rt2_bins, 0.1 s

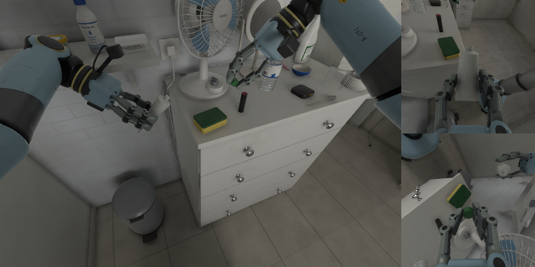R 486 -258 1112, 23 54 -81, 42 69 58, 20. L 499 -37 1052, -32 -72 -62, -94 29 15, 45. Head -21 46. Camera 145 -30 1334, 65 -25 -72, -37 -93 0

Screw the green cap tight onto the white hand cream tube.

0 128 147 132 131 122 141 254 128 128 128 128 128 128 166 128 128
